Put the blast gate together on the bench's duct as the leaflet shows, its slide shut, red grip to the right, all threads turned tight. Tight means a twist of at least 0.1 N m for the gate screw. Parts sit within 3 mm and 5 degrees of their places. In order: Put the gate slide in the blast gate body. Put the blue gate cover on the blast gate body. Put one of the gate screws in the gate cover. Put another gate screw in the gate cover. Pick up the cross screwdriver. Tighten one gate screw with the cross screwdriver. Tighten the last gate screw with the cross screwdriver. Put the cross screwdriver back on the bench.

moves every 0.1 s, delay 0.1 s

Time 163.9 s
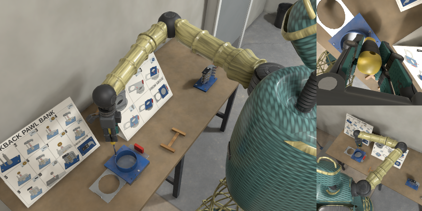C547 R448735427500600499509501600031e510666530

R500502499500552500500
R500502499500552499500
R499502499500551499500
R499502499500551499500
R500502499500551499500
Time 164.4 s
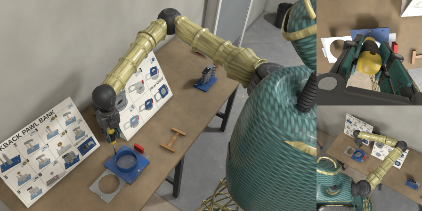C547 R447735427499600499588501548031e510661529

R500502499500551500500
R500502500500552499500
R500502500500552499500
R500502500500551499500
R500502500500551499500
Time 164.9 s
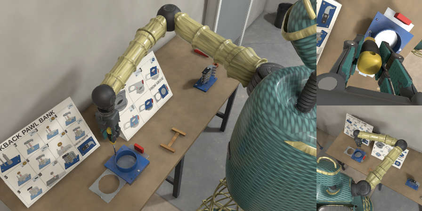C547 R447735427499600500588501453031e509656528

R501502500500551499500
R501502500499551499500
R501502500499551499500e504550508
R501502500499552499500
R500502502498559500500
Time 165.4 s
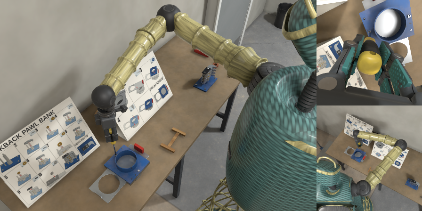C547 R447735427499600501519502402031e509657528

R500502502498559500500
R501503500500553501500
R501502499500551500500
R501503500500551500500
R501503500500550500500
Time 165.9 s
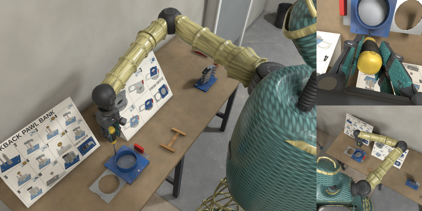C547 R447735428500600500423500436031e510661530

R501502500500544500500
R501498500500523500500
R500494500500499500500
R500494499501474500500
R499496499501457499500
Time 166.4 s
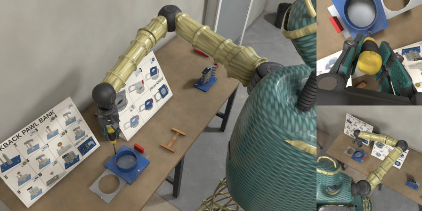C547 R448734428500600500404499470031e511658530

R499497499500451499500
R499498499500450500500
R499499499500450500500
R499499498500450500500
R499499498500450500500
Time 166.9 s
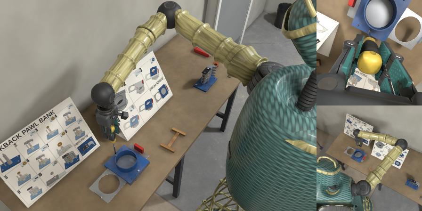C547 R447733428500600500468500405031e510653528

R500500498500450500500
R501499499500450499500e503561508
R501499499500450500500
R500500502500444500500
R500499501500444500500
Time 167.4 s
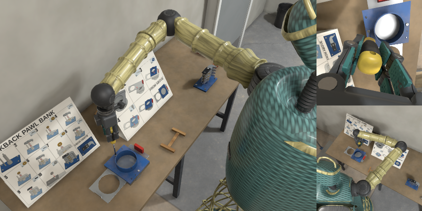C547 R447733427500600500556500417031e510663529

R501499497500449500500
R502499496501450500500
R501499499501450500500
R501499501500450499500
R501499500499450499500
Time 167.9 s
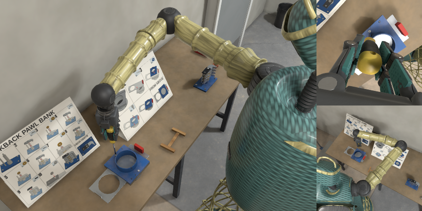C547 R447733427500600500600500502031e509660529

R501498499499450500500
R502499499500450500500
R501500500500449500500
R500499500500450500500
R501499500500450500500
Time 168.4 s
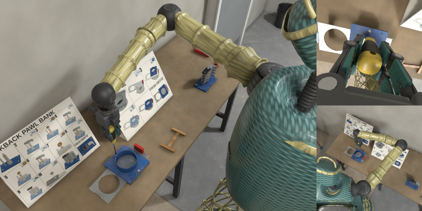C547 R448733427500600500555500583031e510656529

R501499500500450500500
R501499500500450500500
R501499501500451500500
R500499500500467500500e503556508
R500499500500488500500
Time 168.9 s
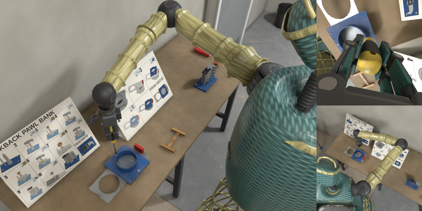C547 R448732427500600500468500595031e510652528

hold
hold
R500499499500500500500
Re499509499
R500500499
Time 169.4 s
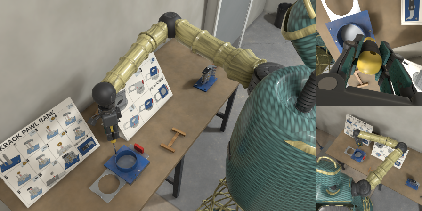C547 R448732427500600499463500593031e511666530

hold
Re499504499
hold
hold
R500502500
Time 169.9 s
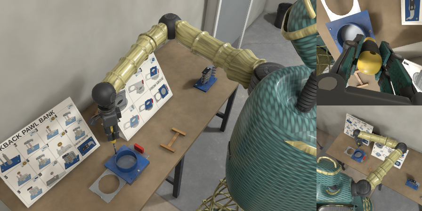C547 R448732427500600499463501593031e511668530

R499506501
R499508501e501507501
R499507500500501500500
R500505499500517500500
R500503499501538500500e499503499
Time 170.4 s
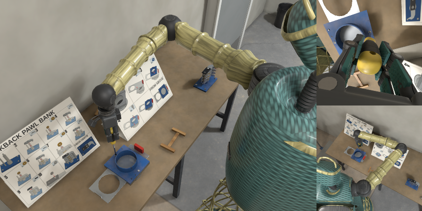C547 R448735428500600499467501594031e511670530

R500503499500548500500
R500503499500550500500e500503500
R500503499500550500500e500505500
R500503499500551500500e501506501
R500503499500552499500
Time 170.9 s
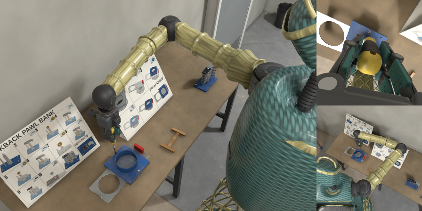C547 R447735427500600499554501584031e511671530

R500503499500552499500e500505500
R500503500500552500500
R500503500500551500500e501504501
R500503500500551499500
R500503500500552499500e501505501
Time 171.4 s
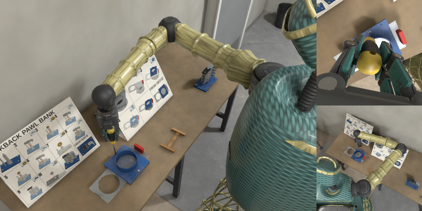C547 R447735427500600499599500512031e511672530

R500503500500552499500
R500503500500552500500e501505501
R500503500500552500500e500508499
R500503500500552500500
R499503500499552500500e500503499
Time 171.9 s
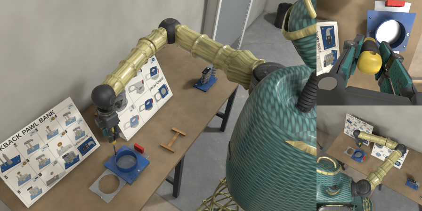C547 R447735427500600500558500418031e511674530

R500503500500552500500e502506502
R500503501500552500500
R500503501499549500500e502504501
R500503500500532500500
R500503500500512500500
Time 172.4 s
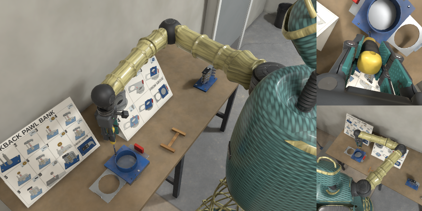C547 R447735428500600500469500405031e511675530

hold
hold
R500503500500515500500e501503501
R501503500500529500500
R501503500500534500500e501505500
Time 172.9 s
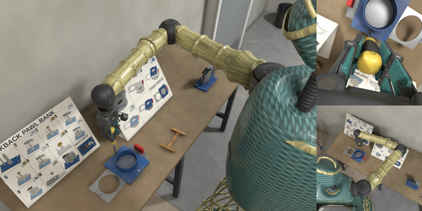C547 R447735428500600499451500413031e511675530

R501503500500532500500
R500503500500520500500
R500503500
hold
hold
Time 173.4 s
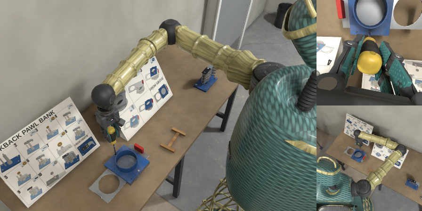C547 R447735428500600499423500437031e511676530

R501503500500515500500e501506500
R501503500500529500500
R501503500500534500500e502503502
R501503500500532500500
R500503500500520500500
